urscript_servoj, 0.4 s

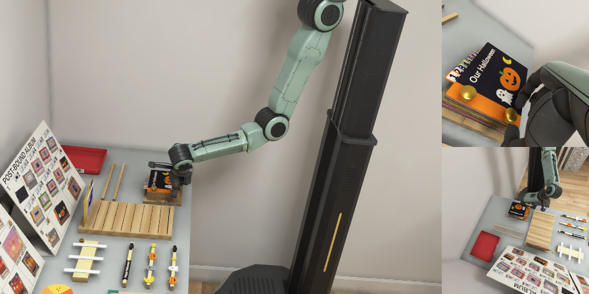R joints -20 9 71 -34 -99 119, 482 15 49, -1 -4 -100, -14 -99 4, 18, tips 22 29 129, 25 80 130, 8 53 80, -13 51 71. Torso joints 804. Base. Camera 508 1598 1071, -10 -88 -46, -99 4 12
servoj([-0.3523, 0.1544, 1.2338, -0.5959, -1.7248, 2.0716])
rq_move(214)
set_thumb([0.022, 0.029, 0.129])
set_index([0.025, 0.080, 0.130])
set_middle([0.008, 0.053, 0.080])
set_ring([-0.013, 0.051, 0.071])
set_torso([0.804])
set_base([0.000, 0.000, 0.0000])

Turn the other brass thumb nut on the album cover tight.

servoj([-0.3523, 0.1530, 1.2413, -0.5965, -1.7302, 2.0679])
rq_move(208)
set_thumb([0.022, 0.028, 0.129])
set_index([0.023, 0.084, 0.131])
set_middle([0.008, 0.052, 0.088])
set_ring([-0.013, 0.048, 0.079])
